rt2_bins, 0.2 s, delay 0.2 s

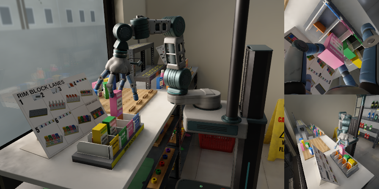R 435 353 1100, 17 5 -98, 3 100 6, 52, tips 0 -36 156, 98 0 156, 0 35 157, -98 0 156. Base. Camera 5 1202 1395, 32 -89 -31, -94 -33 -4

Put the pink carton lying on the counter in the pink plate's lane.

0 128 128 127 128 128 128 197 128 127 129 128 128 128 128 128 129 128 128 128 128 128 128
